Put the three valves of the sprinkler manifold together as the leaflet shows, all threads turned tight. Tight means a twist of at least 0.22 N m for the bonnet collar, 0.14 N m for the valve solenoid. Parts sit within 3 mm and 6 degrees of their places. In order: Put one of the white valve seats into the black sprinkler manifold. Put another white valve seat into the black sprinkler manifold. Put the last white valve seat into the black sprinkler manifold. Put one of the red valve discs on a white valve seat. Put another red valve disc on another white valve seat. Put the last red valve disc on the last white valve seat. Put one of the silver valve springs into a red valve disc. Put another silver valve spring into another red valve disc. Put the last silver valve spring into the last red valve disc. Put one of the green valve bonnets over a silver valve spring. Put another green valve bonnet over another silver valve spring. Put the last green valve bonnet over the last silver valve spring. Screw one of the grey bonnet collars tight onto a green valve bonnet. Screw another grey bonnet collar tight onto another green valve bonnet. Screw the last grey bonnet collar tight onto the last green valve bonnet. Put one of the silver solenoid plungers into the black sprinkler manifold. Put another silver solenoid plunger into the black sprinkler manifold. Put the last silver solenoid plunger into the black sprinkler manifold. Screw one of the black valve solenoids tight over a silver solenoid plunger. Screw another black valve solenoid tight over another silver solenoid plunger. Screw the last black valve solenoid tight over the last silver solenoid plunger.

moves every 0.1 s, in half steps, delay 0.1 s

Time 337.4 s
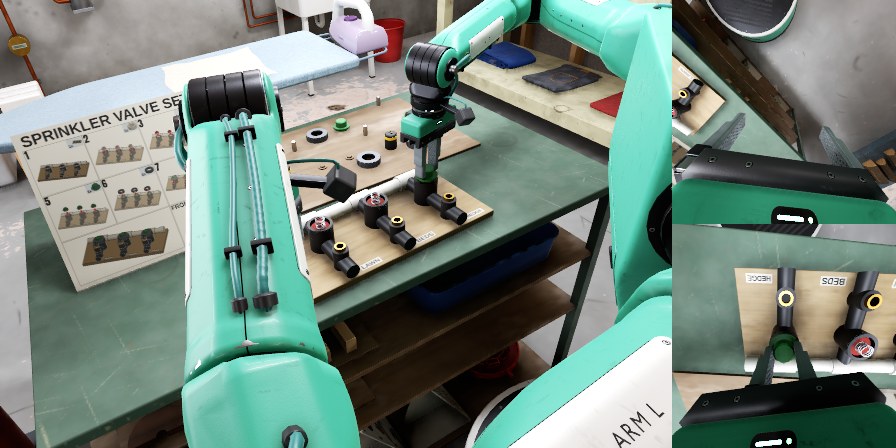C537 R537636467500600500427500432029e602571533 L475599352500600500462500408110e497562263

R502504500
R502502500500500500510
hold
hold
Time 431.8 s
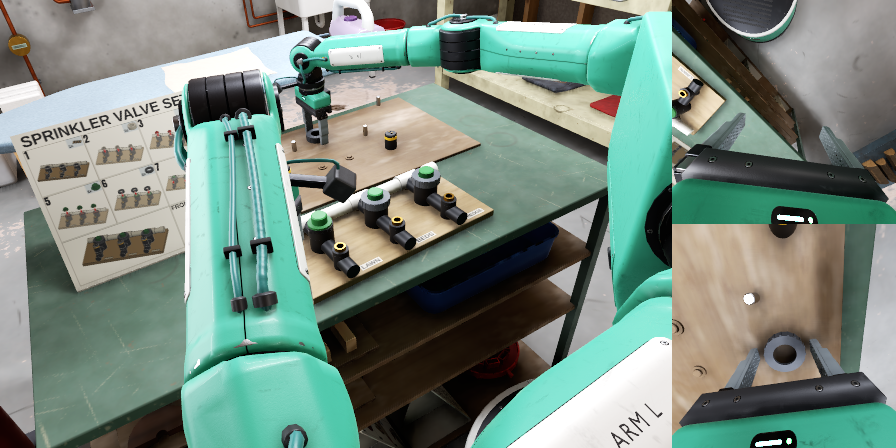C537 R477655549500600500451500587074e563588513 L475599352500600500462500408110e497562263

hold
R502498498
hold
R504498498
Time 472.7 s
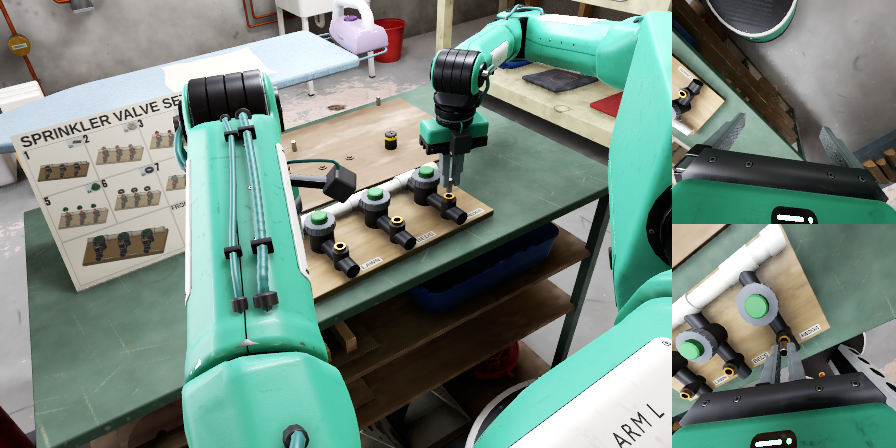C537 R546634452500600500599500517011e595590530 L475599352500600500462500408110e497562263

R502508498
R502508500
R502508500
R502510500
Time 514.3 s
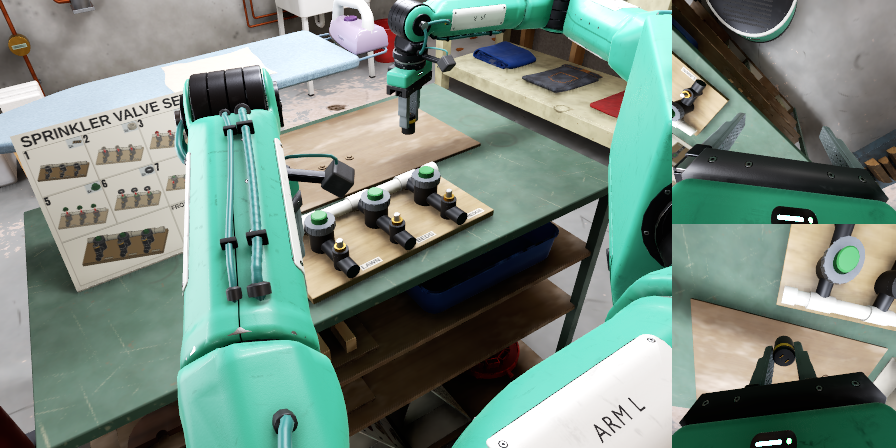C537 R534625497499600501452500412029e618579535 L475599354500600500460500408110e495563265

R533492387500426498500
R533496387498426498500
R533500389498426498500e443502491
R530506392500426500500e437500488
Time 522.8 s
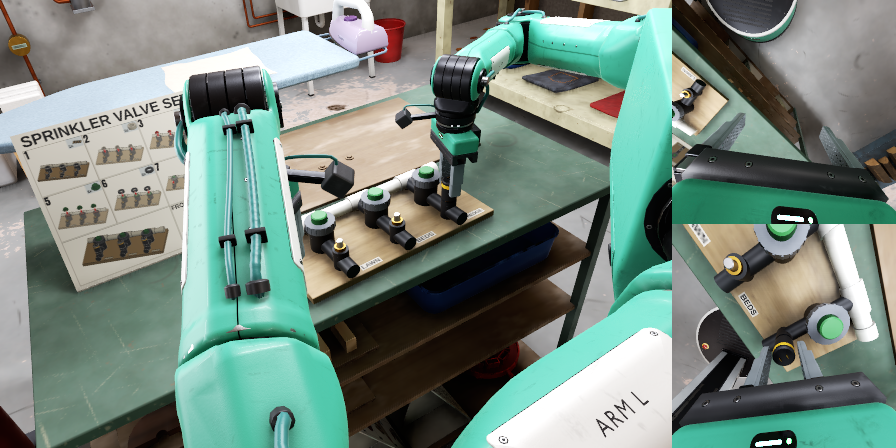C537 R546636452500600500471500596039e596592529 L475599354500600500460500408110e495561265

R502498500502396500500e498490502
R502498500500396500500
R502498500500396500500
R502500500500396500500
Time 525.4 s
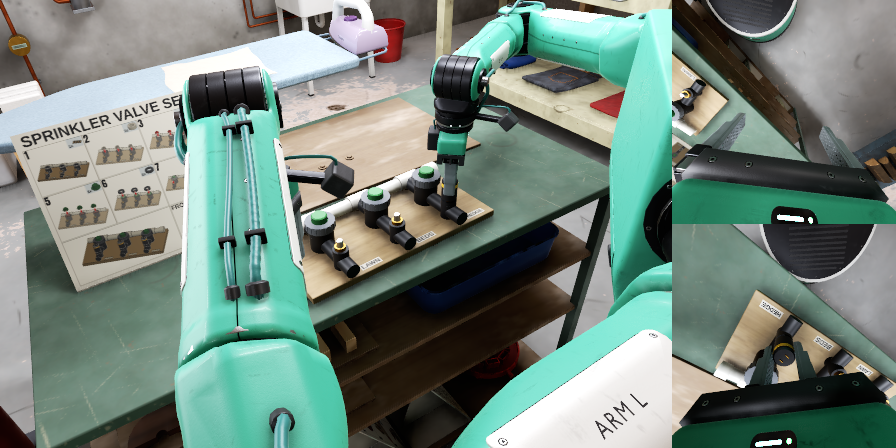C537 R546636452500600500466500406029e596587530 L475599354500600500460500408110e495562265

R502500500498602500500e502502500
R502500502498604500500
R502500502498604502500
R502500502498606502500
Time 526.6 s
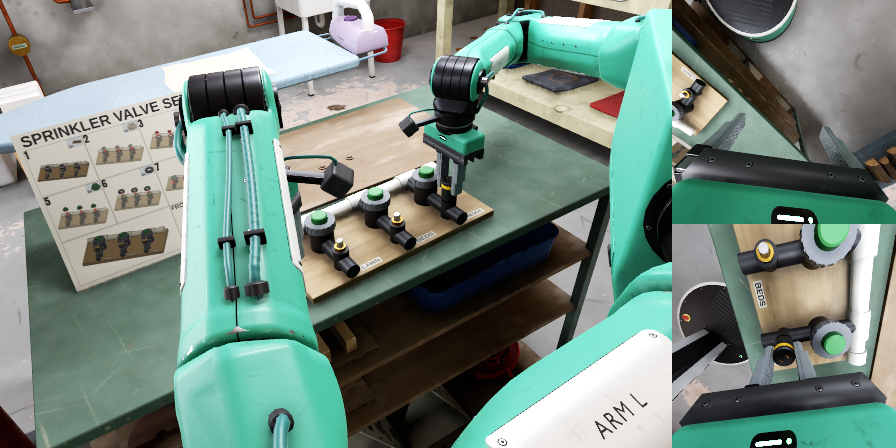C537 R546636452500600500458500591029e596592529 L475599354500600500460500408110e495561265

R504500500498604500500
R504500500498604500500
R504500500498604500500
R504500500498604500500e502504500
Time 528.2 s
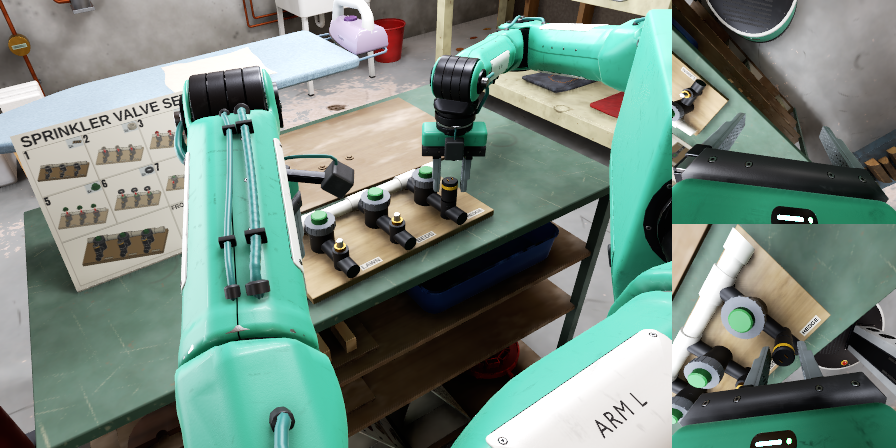C537 R546637452500600500599500487039e597596529 L475599354500600500460500408110e495562265

R502498500502426500500
R502500500500406500500
R502500500500398500500
R502498500502396500500
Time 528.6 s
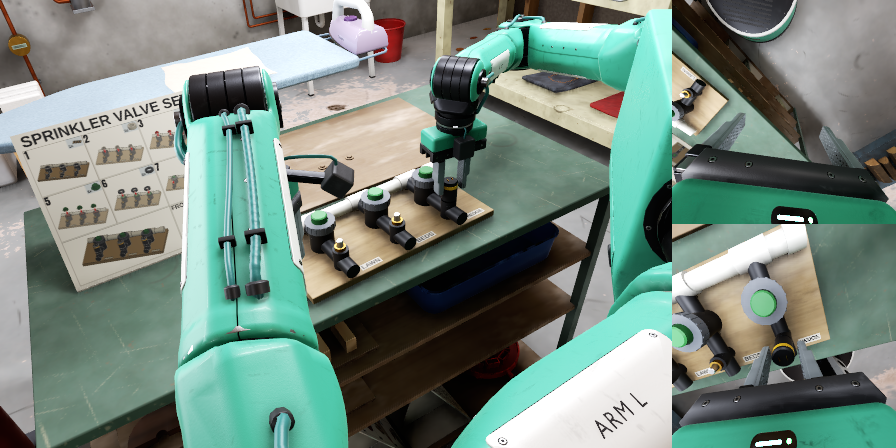C537 R546637452500600500589500545039e597595529 L475599354500600500460500408110e495562265

R502498498502396500500e496488502
R502498498500396500500
R502498500500396502500
R502498500500396502500
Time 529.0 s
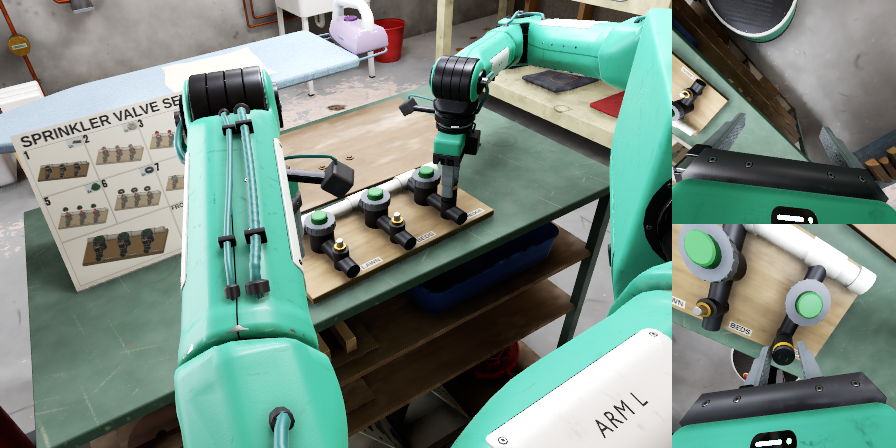C537 R546637452500600500521500598039e596593529 L475599354500600500460500408110e495561265

R502498500502396500500
R500500500502396500500e498490502
R500500500500396500500
R502498500500396500500
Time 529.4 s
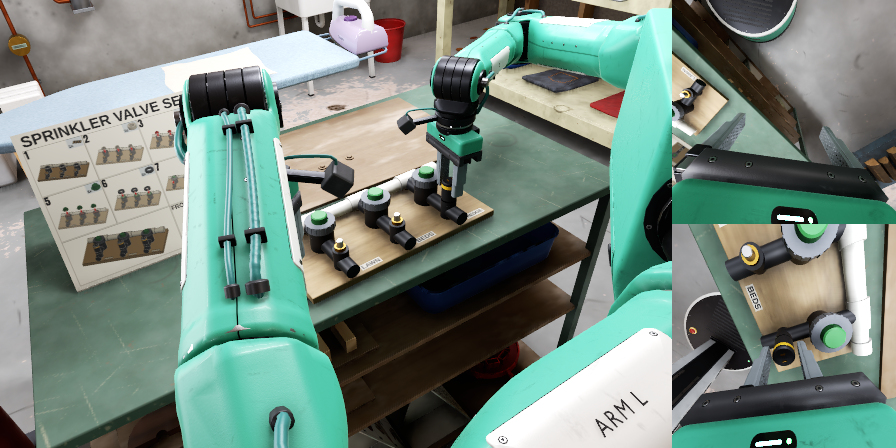C537 R546637452500600500453500588039e596592529 L475599354500600500460500408110e495561265

R502498500500396500500
R502498500502396500500
R502498498502396500500e496490502
R502498498500396500500
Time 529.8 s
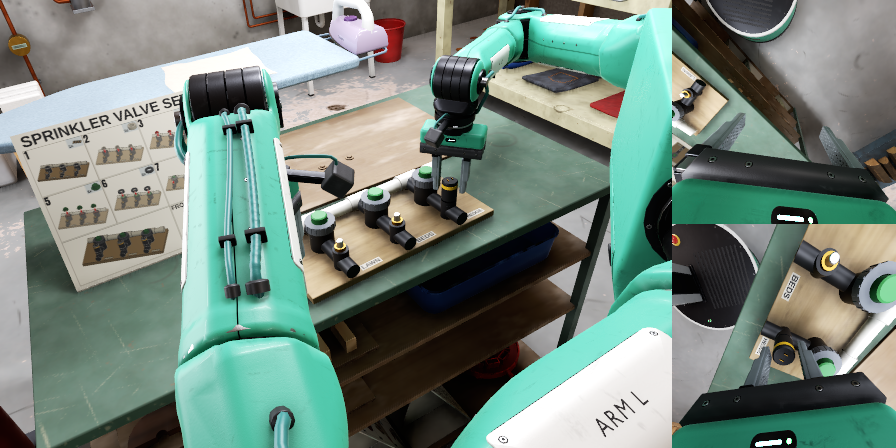C537 R546637452500600500404500528039e596591529 L475599354500600500460500408110e495561265

R502498500500396500500
R502500500500396500500
R502500500500394500500
R502498500502396500500e498488502
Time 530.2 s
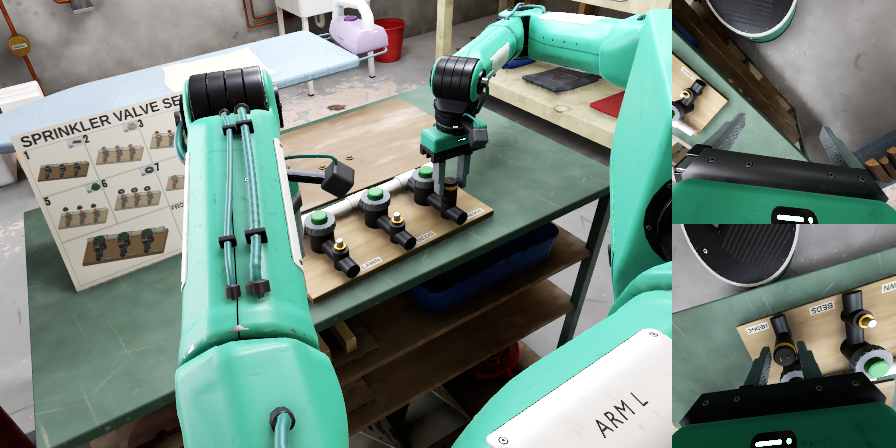C537 R546637452500600500418500443039e596589530 L475599354500600500460500408110e495561265

R502498500502396502500
R500498498500400500500
R502500500500418500500
R502498500500440500500
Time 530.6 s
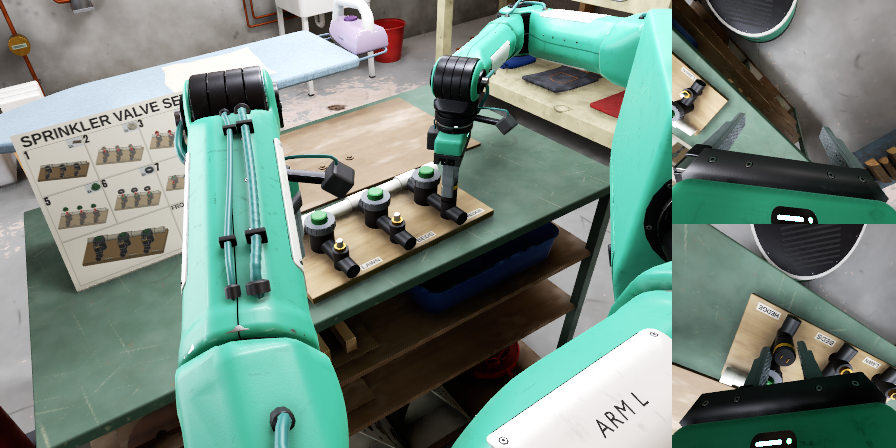C537 R546637452500600500470500405039e596588530 L475599354500600500460500408110e495561265

R502498500500468500500
hold
hold
R502498498502500500482
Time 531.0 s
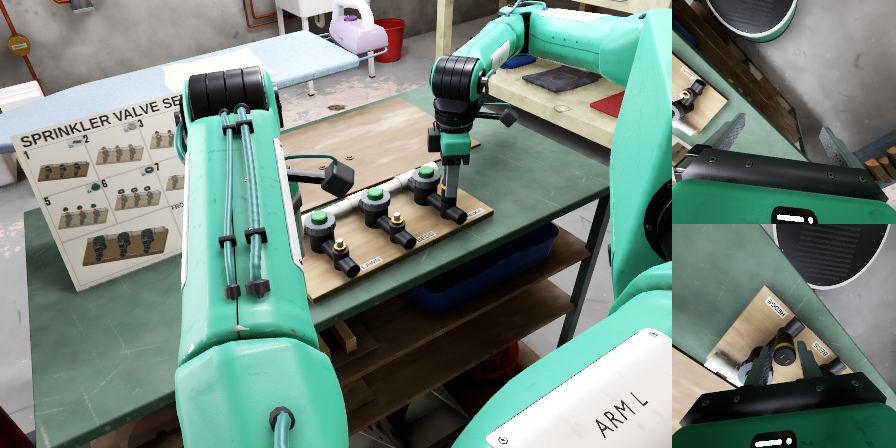C537 R546637452500600500490500400039e596587530 L475599354500600500460500408110e495561265

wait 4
R502498500500500500490
hold
hold
R502498500500524500500
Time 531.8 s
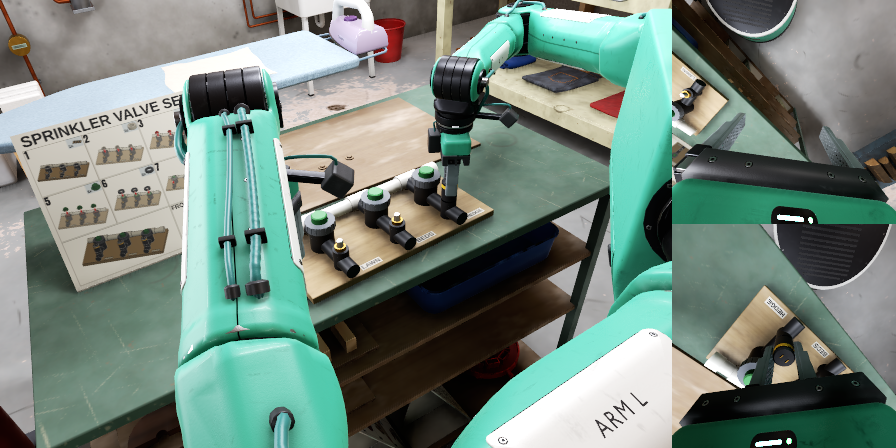C537 R546637452500600500491500400029e596587530 L475599354500600500460500408110e495561265

R502500500500548500500
R502500500500574500500e498498500
R502500500498594500500
R502500500498602500500
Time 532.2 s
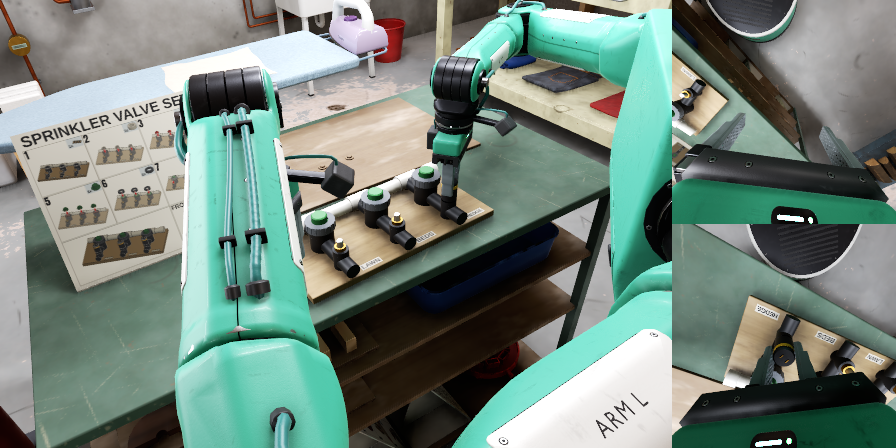C537 R546637452500600500450500414029e596588530 L475599354500600500460500408110e495561265

R502500502498604502500
R502500502498604502500
R502500502498604502500
R502500502498604502500e502502498
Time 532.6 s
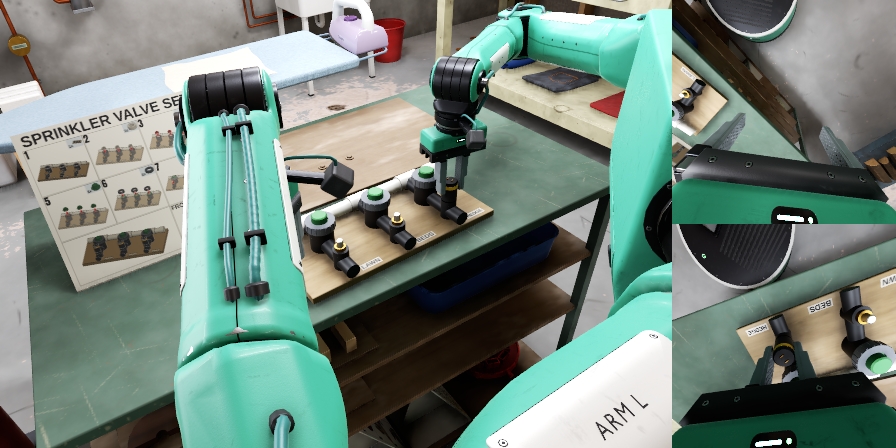C537 R546637452500600500403500475029e596589530 L475599354500600500460500408110e495561265

R502500502498606502500
R502500502498606500500
R502500502500604500500
R504500502500604500500
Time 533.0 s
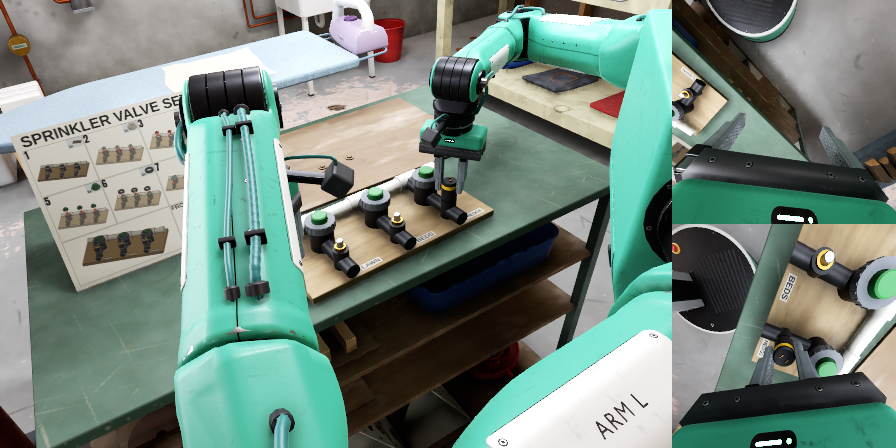C537 R546637452500600500420500560029e596591529 L475599354500600500460500408110e495561265

R504500502500604500500
R504500500498604500500e504506500
R504500500498604500500
R504500500498606500500
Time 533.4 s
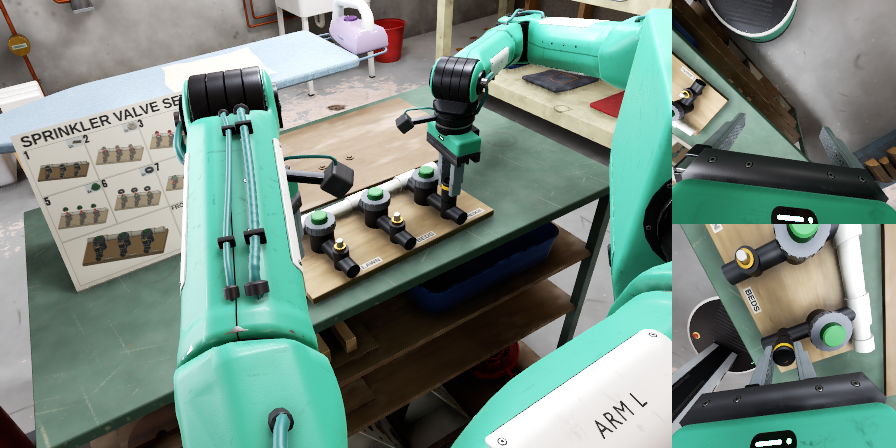C537 R546637452500600500477500597029e596592529 L475599354500600500460500408110e495561265

R504500500498604500500
R504500500498604500500e502504500
R504500500498604500500
R504500500498604500500
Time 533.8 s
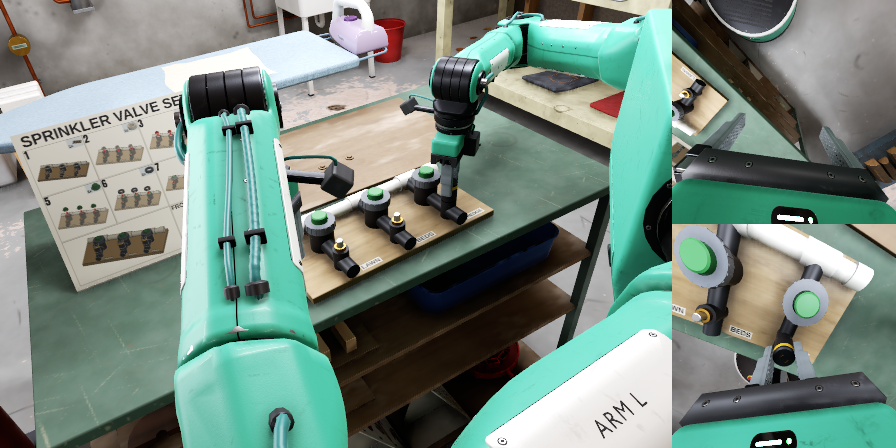C537 R546637452500600501562499579029e596594529 L475599354500600500460500408110e495562265

R504500500498604502500
R504500498498604502500
R504500498498600502500e504506500
R502500498498582502500
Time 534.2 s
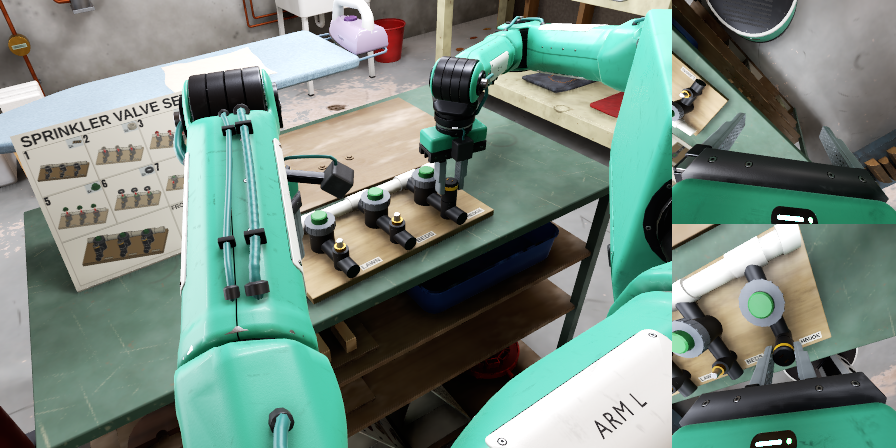C537 R546637452500600501598500521029e596596528 L475599354500600500460500408110e495561265

R502500498498560502510
R502500498498532502500
hold
R502498500
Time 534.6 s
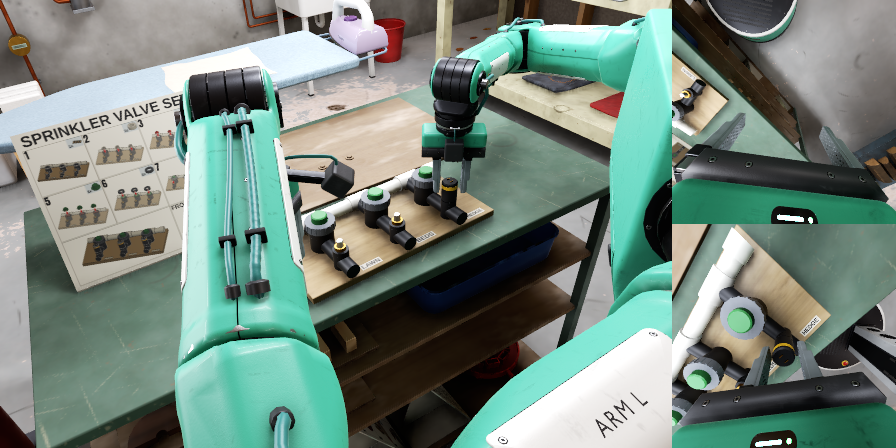C537 R546637452500600500599500484039e596597528 L475599354500600500460500408110e495561265

R502498500500496500500
R502498500500478500500
R502498500500454500500
R502498500500428500500
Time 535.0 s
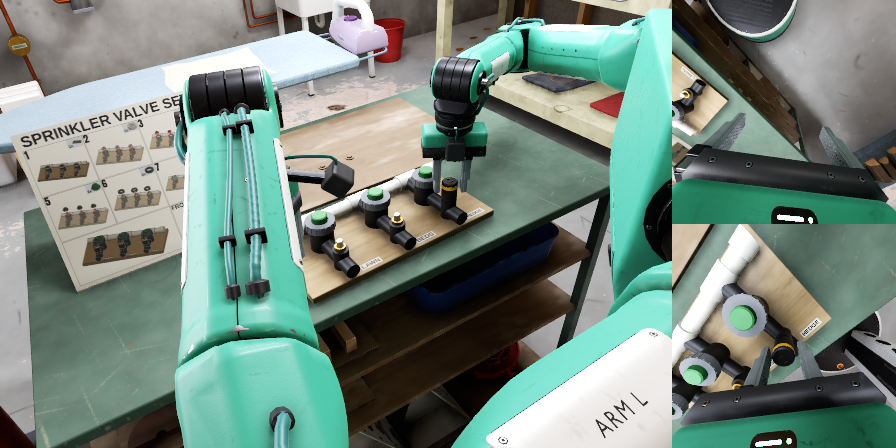C537 R546637452500600500600500496039e597597528 L475599354500600500460500408110e495561265

R500498500500406500500e498488502
R500498500502398502500
R502498500502396502500
R504500500502396500500
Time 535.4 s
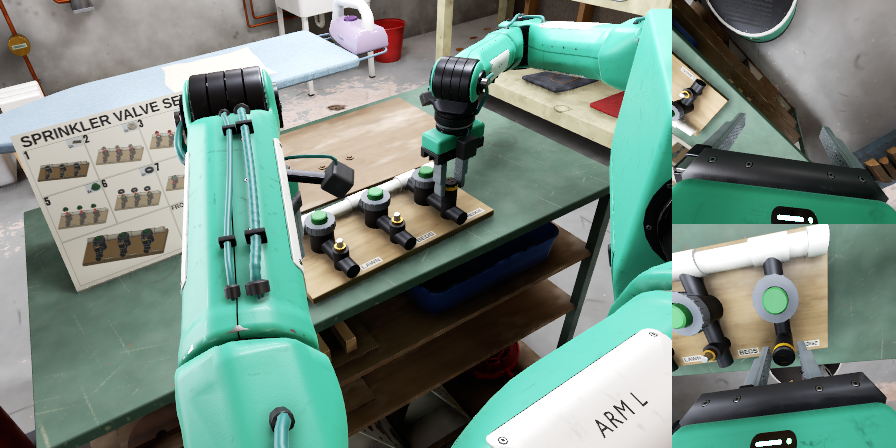C537 R546637452500600500579500562039e596595529 L475599354500600500460500408110e495561265

R502500500500396500500
R500498498500396500500e498488502
R502498500502396500500
R502498500502396500500
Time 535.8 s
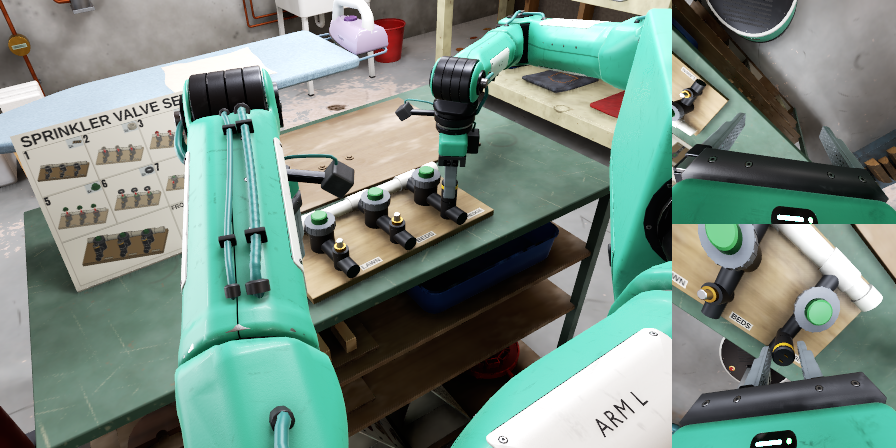C537 R546637452500600500511500599039e596593529 L475599354500600500460500408110e495561265

R502498500500396500500
R502498498500396500500
R502500500500396500500
R502500500500396500500e500488502
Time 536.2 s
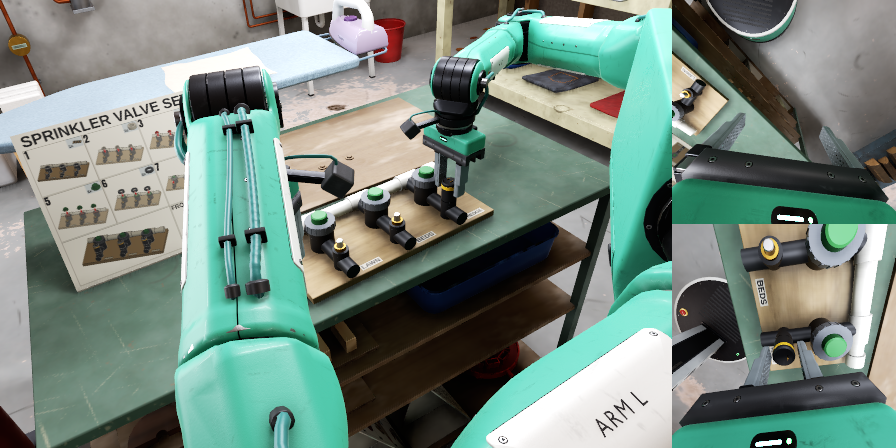C537 R546637452500600500437500577039e596592529 L475599354500600500460500408110e495561265

R502498500500396500500
R502498498500396502500
R502500498502396502500
R502498500502396500500
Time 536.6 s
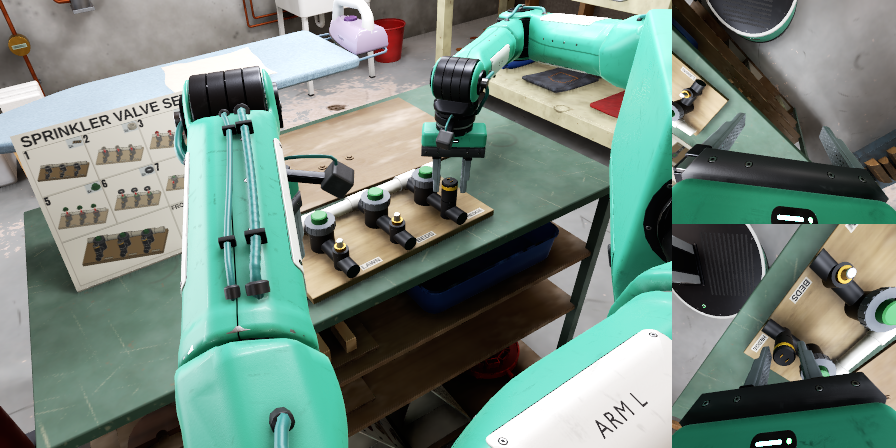C537 R546637452499600500400499499039e596590530 L475599354500600500460500408110e495561265

R502498500502396500500
R502498500500396500500e502490502
R502498500500396500500
R500498500502396500500
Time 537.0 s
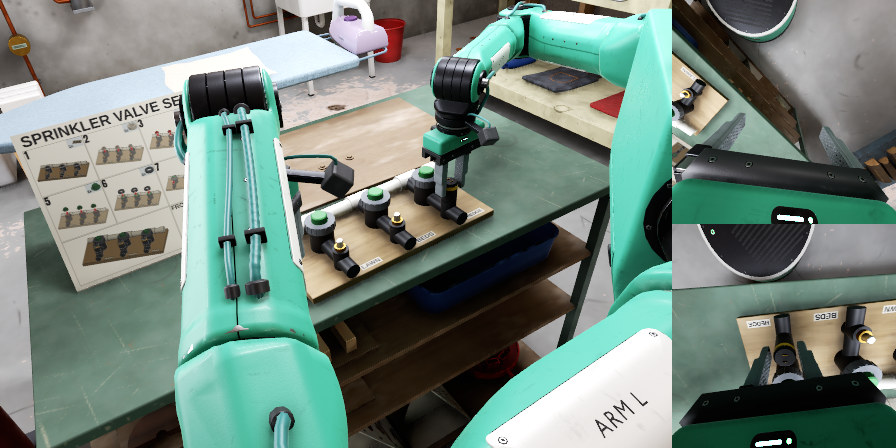C537 R546637452500600500424500435039e596589530 L475599354500600500460500408110e495561265

R502500498502400500500
R502500498500418500500
R502498500500440500500
R502498500500468500500e498492500
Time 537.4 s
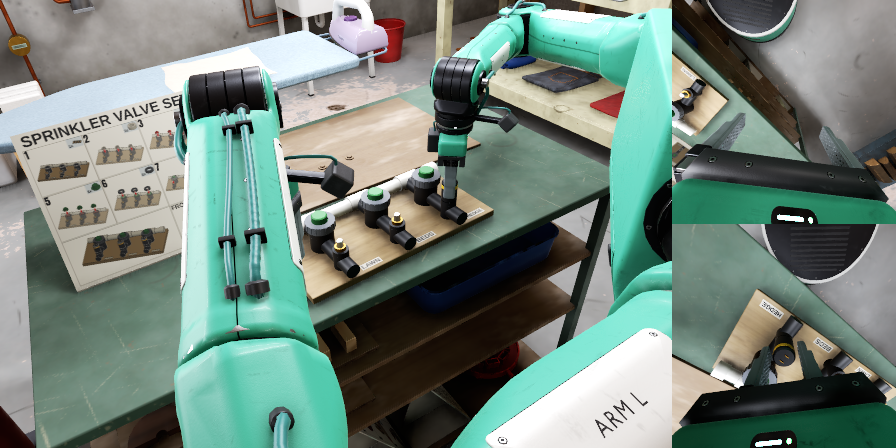C537 R546637452500600500486500401039e596588530 L475599354500600500460500408110e495561265

hold
hold
R502498500502500500482
hold
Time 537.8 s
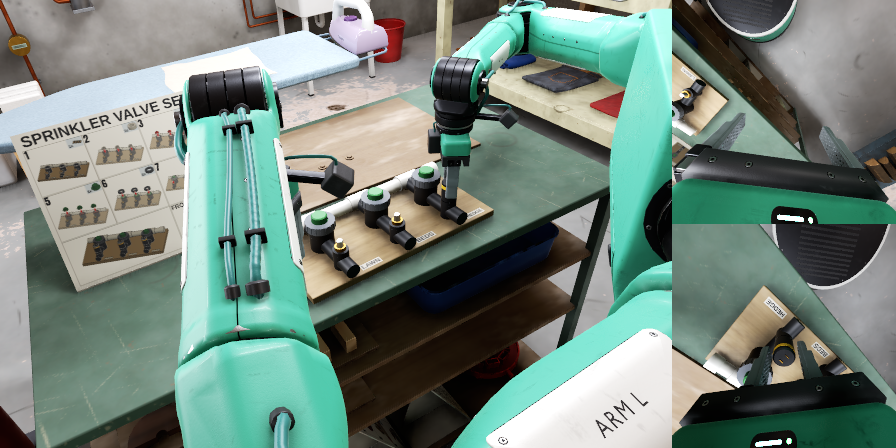C537 R546637452500600500491500400033e596587530 L475599354500600500460500408110e495561265

hold
hold
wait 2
R500498500500522500500
R500500500498546500500
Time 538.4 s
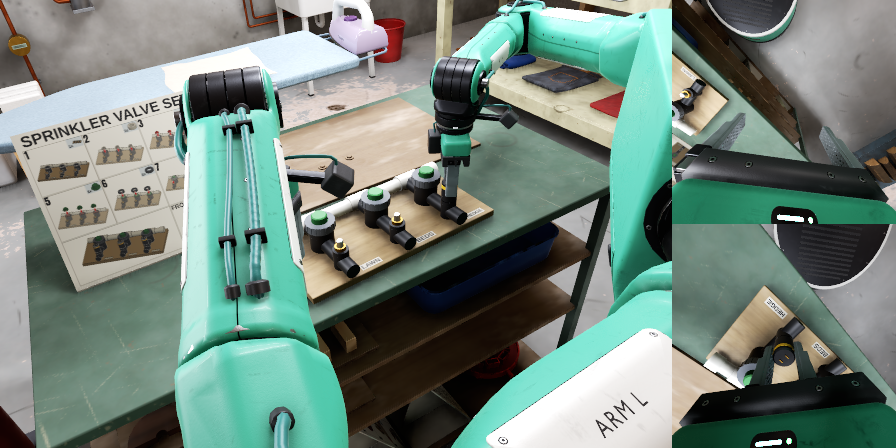C537 R546637452500600500491500400029e596587530 L475599354500600500460500408110e495561265

R500500500498572502500
R500500500498592500500
R500500500498600500500
R500500502498600502500e502502498
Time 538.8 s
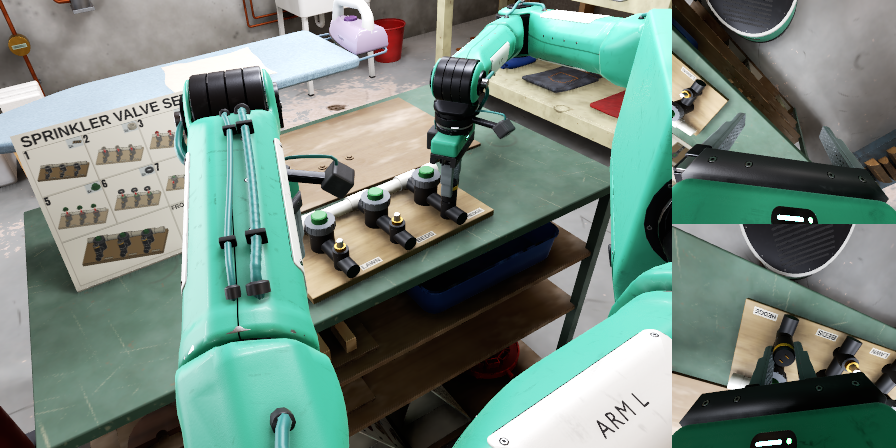C537 R546637452500600500443500418029e596588530 L475599354500600500460500408110e495561265

R502500502500602502500
R502500502500602502500
R502500502498602502500
R502500502498602502500
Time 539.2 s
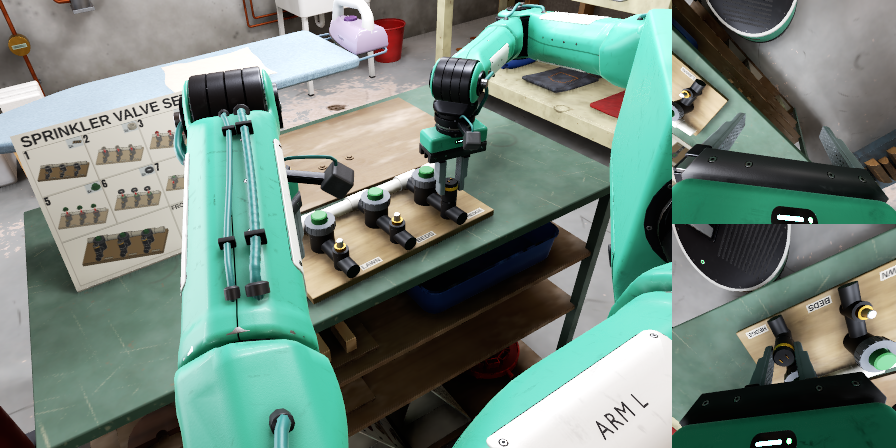C537 R546637452500600500401500490029e596590530 L475599354500600500460500408110e495561265

R502500502500600502500e502504500
R502500502500600500500
R502500502500602500500
R504500502500602502500
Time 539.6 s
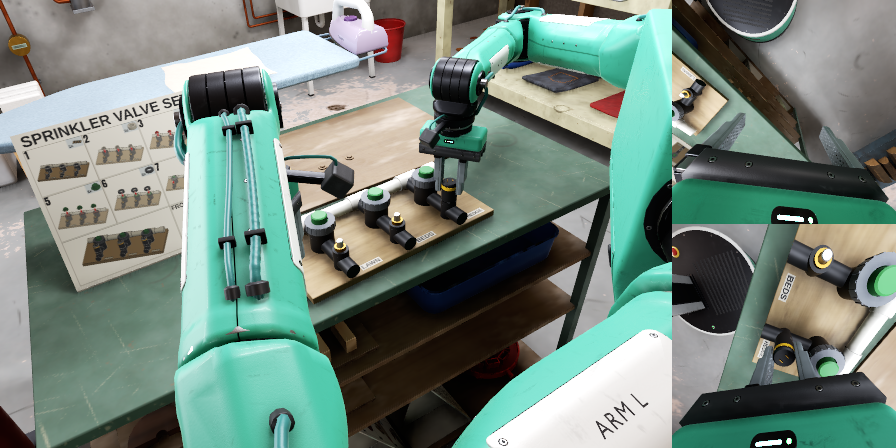C537 R546637452500600500416500554029e596591529 L475599354500600500460500408110e495561265

R504500502500602500500
R504500500498602500500e502502500
R504500500498600500500
R504500500498600500500
